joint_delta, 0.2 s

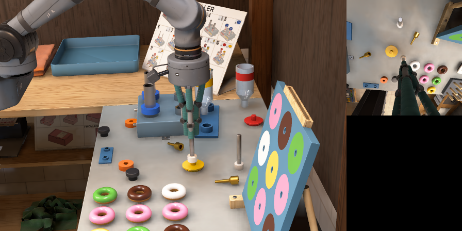R joints 42 -31 45 80 -18 64 -84, 608 -197 135, 0 0 -100, 82 -57 1, 10. Torso joints 802. Camera 553 -1496 764, 1 91 -41, 100 -3 -4

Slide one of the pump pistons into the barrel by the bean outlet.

R487463440540490529540490
